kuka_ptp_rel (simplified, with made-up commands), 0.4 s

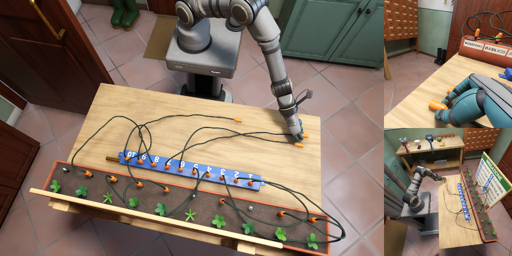R joints -57 53 5 97 46 -25 17, 361 486 13, -3 57 -82, 100 5 0, 4, tips 13 27 105, 13 50 107, 5 36 62. Torso joints 577. Base. Camera 797 183 892, -40 -13 -91, -21 98 -4

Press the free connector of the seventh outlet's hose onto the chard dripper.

PTP_REL {A1 -7.98, A2 -12.07, A3 -11.16, A4 9.79, A5 19.00, A6 7.66, A7 -19.23}
GRIP(0.5)
SET_thumb({thumb_x 1.1, thumb_y 6.9, thumb_z -2.4})
SET_index({index_x 1.3, index_y -6.0, index_z -2.2})
SET_middle({middle_x 0.0, middle_y 0.1, middle_z -4.7})
